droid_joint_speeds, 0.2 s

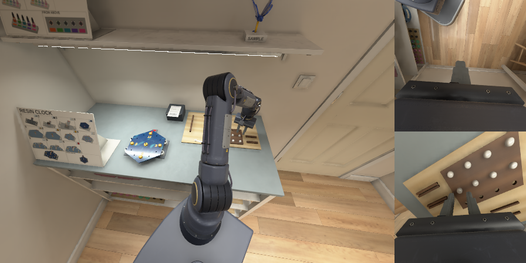R joints 45 31 -55 86 30 57 -21, 120 -671 61, 0 0 -100, 99 13 0, 27. L joints 61 -33 12 120 -6 76 -21, 170 379 252, 1 0 -100, -48 88 0, 0. Torso joints 534. Base. Head -54 49. Camera 17 -65 685, 39 -53 -75, -81 -59 0

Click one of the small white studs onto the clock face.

[0.11, 0.13, 0.12, 0.07, 0.12, -0.18, -0.09, 0.76, 0.00, 0.00, 0.00, 0.00, 0.00, 0.00, 0.00, 1.00, 0.001, 0.000, 0.000, 0.00, 0.00, 0.00]
